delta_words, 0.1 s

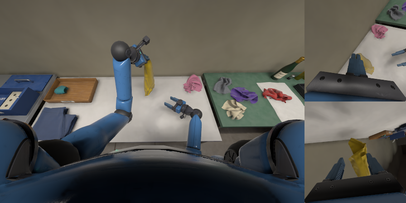R 131 694 403, -72 29 63, -67 -8 -74, 67. L -35 393 515, 39 64 66, 46 48 -75, 2. Base. Head 0 60. Camera 861, 0 87 50, 100 0 0

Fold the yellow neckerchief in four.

R down 4 near 2 tipaway 4 ccw 2 tipright 2 open 3 L right 1 tipnear 2 ccw 4 tipright 5 open 1 B500500500
